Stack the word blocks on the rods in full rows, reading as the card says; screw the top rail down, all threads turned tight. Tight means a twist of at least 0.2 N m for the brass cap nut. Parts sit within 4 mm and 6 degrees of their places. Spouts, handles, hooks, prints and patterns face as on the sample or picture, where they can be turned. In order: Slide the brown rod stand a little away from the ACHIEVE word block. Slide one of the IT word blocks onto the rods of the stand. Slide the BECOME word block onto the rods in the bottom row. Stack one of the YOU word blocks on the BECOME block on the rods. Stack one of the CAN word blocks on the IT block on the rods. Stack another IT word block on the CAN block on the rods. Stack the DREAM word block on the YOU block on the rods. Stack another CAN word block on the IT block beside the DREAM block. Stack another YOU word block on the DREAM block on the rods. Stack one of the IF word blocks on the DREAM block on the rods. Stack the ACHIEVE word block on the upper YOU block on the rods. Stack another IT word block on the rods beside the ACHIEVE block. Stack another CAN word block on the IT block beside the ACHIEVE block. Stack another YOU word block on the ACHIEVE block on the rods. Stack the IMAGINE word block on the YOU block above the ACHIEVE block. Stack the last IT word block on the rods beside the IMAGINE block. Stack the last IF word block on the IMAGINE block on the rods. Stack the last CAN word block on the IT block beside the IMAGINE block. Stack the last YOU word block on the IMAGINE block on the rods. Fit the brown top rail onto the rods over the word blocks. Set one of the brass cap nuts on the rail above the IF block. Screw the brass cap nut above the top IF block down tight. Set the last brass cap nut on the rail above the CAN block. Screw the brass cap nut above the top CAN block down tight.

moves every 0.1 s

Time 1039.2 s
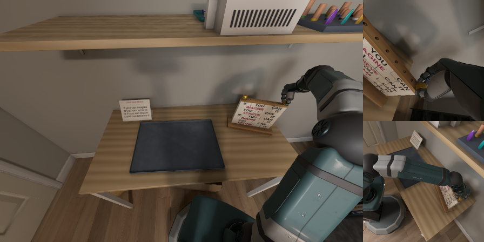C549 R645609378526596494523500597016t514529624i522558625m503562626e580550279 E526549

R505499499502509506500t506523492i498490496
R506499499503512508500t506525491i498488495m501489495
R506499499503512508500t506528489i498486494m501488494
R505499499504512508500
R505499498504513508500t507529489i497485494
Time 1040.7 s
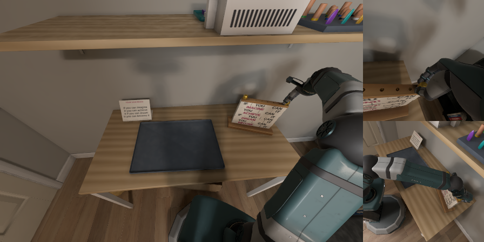C549 R646609378489598514576499566013t517532624i522556624m504564625e581549277 E526549

R504499496505509504500
hold
hold
R501500499500500500500
hold
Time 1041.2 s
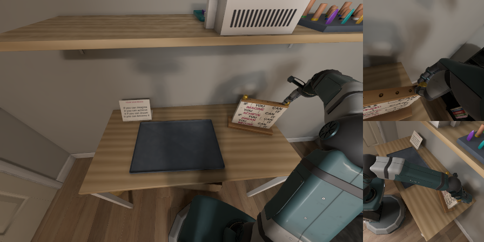C549 R646609378487597519580499560013t518532624i522556624m504564625e581549276 E526549

hold
Rt500525490i498488495
Rt500524490i498489495
Rt500512496i499495498m500493498
Rt500499500i500500499m500500501
Rt500498500i500502500m500502500
Rt500496500i500504500m500504500
R500500499t499494500i500508500m500507500
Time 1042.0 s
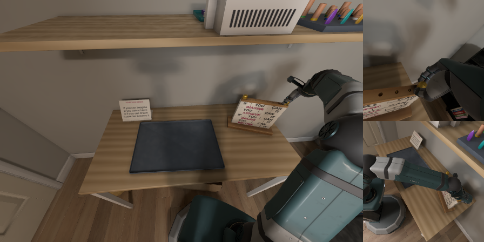C549 R646609378487597519580499560021t518529624i523561625m504567625e581549277 E526549

Rt497493500i499510500m500507500
Rt498496500i498509500m500501500
Rt498499500i499504500
Ri499500500
hold
hold
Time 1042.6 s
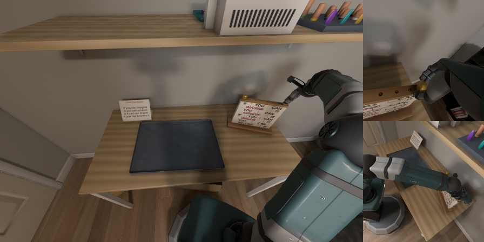C549 R646609378486597519580499560031t515524624i521570625m504569625e581549277 E526549

R500499500498494496500
R499499501495487491500
R499499501493482488500
R499500501492481487500
R498500501492481487500
